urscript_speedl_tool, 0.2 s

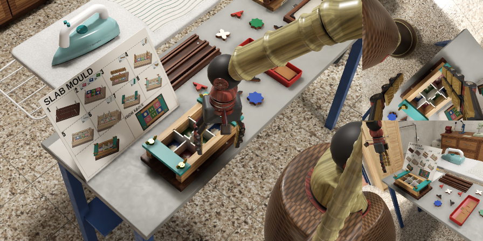R 98 1137 822, 0 100 0, -99 0 -10, 90. Base. Camera 2207, 0 78 62, 100 0 0

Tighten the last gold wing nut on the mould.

speedl(in_tool([0.004, -0.007, -0.003, 0.00, 0.00, 0.00]), a=5)
rq_move(82)
set_base([0.000, 0.000, 0.00])
